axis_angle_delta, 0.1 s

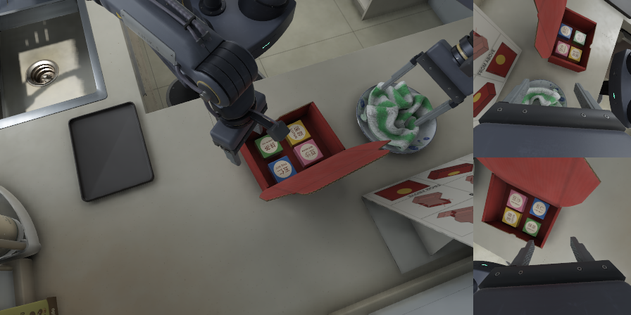R 479 -281 166, 14 9 -99, 31 -95 -4, 73. L 618 38 181, -15 -49 -86, -99 0 17, 92. Base. Camera 658 -453 748, -27 22 -94, 63 78 0

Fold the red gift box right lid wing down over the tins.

right position: 2.4 -3.3 2.5; rotation: 0.06 0.13 0.99 18.2
left position: 0.7 -3.1 -0.7; rotation: 0.23 -0.97 0.00 0.9
base: 0.0 0.0 0.0
